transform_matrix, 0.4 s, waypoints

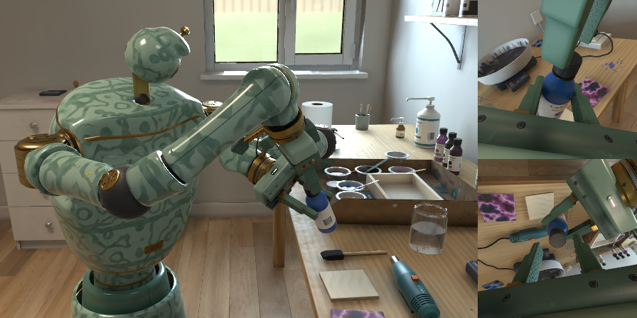R 618 44 266, 0 53 -85, -87 42 26, 47. L 620 82 202, 94 13 -31, -5 -85 -52, 40. Camera 1085 -611 566, -67 68 -31, 71 70 -1
right matrix: -0.492 -0.870 0.004 0.618 -0.736 0.418 0.533 0.044 -0.465 0.259 -0.846 0.266; gripper: 0.047
left matrix: 0.331 -0.055 0.942 0.620 -0.508 -0.851 0.129 0.082 0.795 -0.522 -0.309 0.202; gripper: 0.040

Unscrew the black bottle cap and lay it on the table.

right matrix: -0.493 -0.870 0.003 0.618 -0.736 0.418 0.532 0.052 -0.465 0.260 -0.846 0.250
left matrix: 0.329 -0.056 0.943 0.619 -0.506 -0.853 0.126 0.083 0.797 -0.519 -0.309 0.202; gripper: 0.033
